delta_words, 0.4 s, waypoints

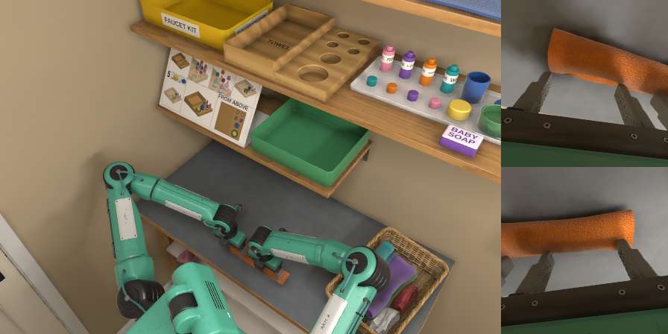R 14 1321 786, 7 99 9, 81 0 -58, 85. L -108 1319 876, 8 99 9, 82 -2 -57, 85. Base. Camera 1362, -3 71 70, 100 4 0

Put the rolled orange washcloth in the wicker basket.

R right 0 L left 11 up 17 away 14 tipnear 4 ccw 10 tipright 3 B500500500
